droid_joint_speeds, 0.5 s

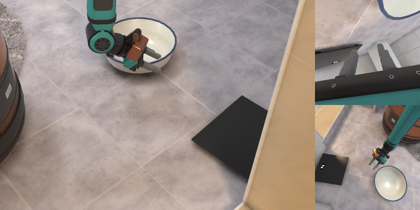R joints -73 67 119 12 -58 21, 313 678 140, 39 68 -62, -71 65 27, 43. Camera 1133 -64 1096, -51 46 -72, 67 74 1

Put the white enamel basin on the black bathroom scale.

[-0.16, 0.16, -0.09, 0.06, -0.06, 0.03, 0.64]
